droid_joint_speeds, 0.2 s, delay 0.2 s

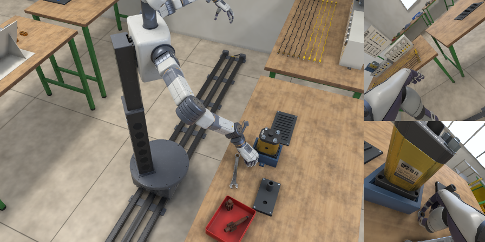R joints 27 94 -73 101 28 -42 108, 367 -620 15, 0 0 -100, 57 -82 0, 4, tips 15 34 124, 16 61 125, 6 44 72, -10 40 64, -21 39 58. L joints 60 53 -41 65 87 -75 -40, 646 425 217, 0 0 -100, -76 65 0, 96, tips 15 10 123, 21 -103 125, 4 -104 126, -13 -104 122, -29 -103 103. Torso joints 816. Base. Camera -216 -1457 1372, 19 66 -73, 95 -30 -3

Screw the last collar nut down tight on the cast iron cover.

[0.00, 0.00, 0.00, 0.00, 0.00, 0.00, 0.00, 1.00, 0.000, 0.000, 0.000, 0.000, 0.000, 0.000, 0.000, 0.000, -0.008, 0.000, 0.000, -0.005, 0.000, 0.000, 0.000, 0.00, 0.00, 0.00, 0.00, 0.00, 0.00, 0.00, 0.00, 0.000, 0.000, 0.000, 0.000, 0.000, 0.000, 0.000, 0.000, 0.000, 0.000, 0.000, 0.000, 0.000, 0.000, 0.000, 0.000, 0.000, 0.000, 0.00]
